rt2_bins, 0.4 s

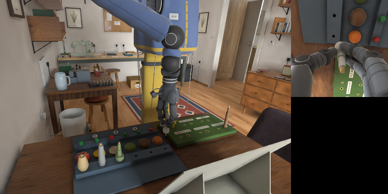R 704 -366 907, 0 1 -100, -100 -1 0, 5, tips 0 -15 177, 15 9 178, -15 16 178. Base. Camera 1310 -721 1293, -86 35 -36, 37 93 3

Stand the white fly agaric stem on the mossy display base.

0 116 203 124 128 128 128 255 128 128 128 128 128 128 128 128 128 128 128 128
